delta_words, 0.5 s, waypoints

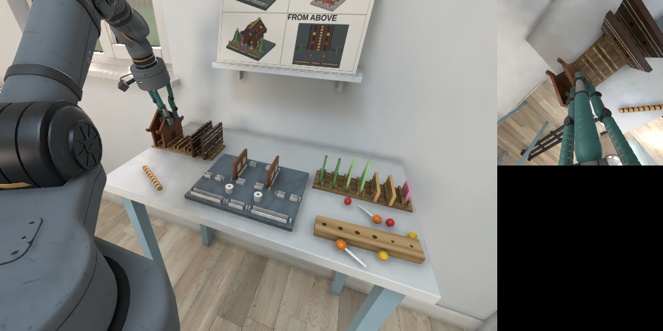R -278 319 772, 10 96 28, 94 0 -35, 28. Base. Camera 1248, 1 56 83, 100 -1 0

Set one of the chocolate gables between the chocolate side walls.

R right 0 tipaway 0 close 17 B500500500
